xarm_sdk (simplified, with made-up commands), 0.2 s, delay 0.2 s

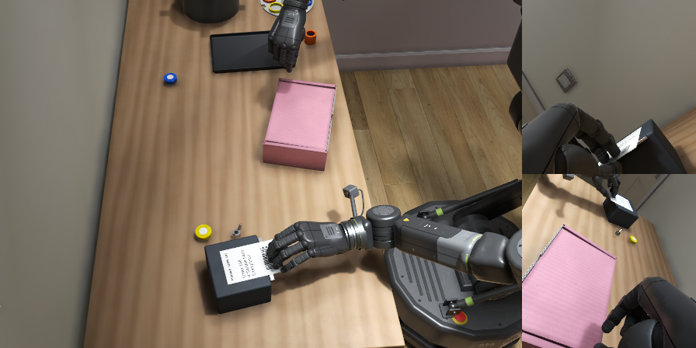R 584 -211 934, 0 1 -100, 41 91 1, 5, tips 15 32 124, 16 61 125, 6 43 74, -10 40 66, -21 39 60. L 664 294 876, 77 15 -62, -60 -12 -79, 3, tips 15 -42 124, 21 -59 125, 4 -61 125, -13 -58 122, -28 -56 109. Base. Camera 739 854 1836, -5 -62 -78, -100 7 0
right.set_servo_cartesian([583.6, -210.6, 933.7, 179.7, 0.0, 155.5])
right.set_gripper_position(41)
right.move_thumb(15.2, 32.4, 124.4)
right.move_index(15.5, 60.7, 125.0)
right.move_middle(6.4, 43.5, 74.3)
right.move_ring(-9.7, 40.4, 66.1)
right.move_little(-21.4, 39.1, 59.9)
left.set_servo_cartesian([663.9, 294.5, 875.7, -128.0, 0.0, -79.0])
left.set_gripper_position(31)
left.move_thumb(15.4, -41.7, 123.6)
left.move_index(21.3, -59.4, 125.3)
left.move_middle(4.2, -60.9, 124.9)
left.move_ring(-12.8, -57.7, 122.1)
left.move_little(-27.9, -56.0, 109.2)
base.move(0.0, 0.0, 0.0)

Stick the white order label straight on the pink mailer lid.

right.set_servo_cartesian([584.2, -210.5, 933.4, 179.6, 0.0, 155.5])
right.set_gripper_position(38)
right.move_thumb(15.4, 32.4, 124.4)
right.move_index(15.2, 61.3, 125.1)
right.move_middle(6.3, 43.3, 74.2)
right.move_ring(-9.6, 40.3, 65.7)
right.move_little(-20.9, 39.0, 59.5)
left.set_servo_cartesian([653.9, 292.7, 916.4, -128.3, -0.1, -79.1])
left.set_gripper_position(0)
left.move_thumb(16.4, -49.7, 120.6)
left.move_index(20.2, -51.4, 123.3)
left.move_middle(4.2, -58.7, 124.0)
left.move_ring(-11.8, -54.5, 121.0)
left.move_little(-28.0, -55.9, 109.2)
base.move(0.1, 0.0, 0.0)
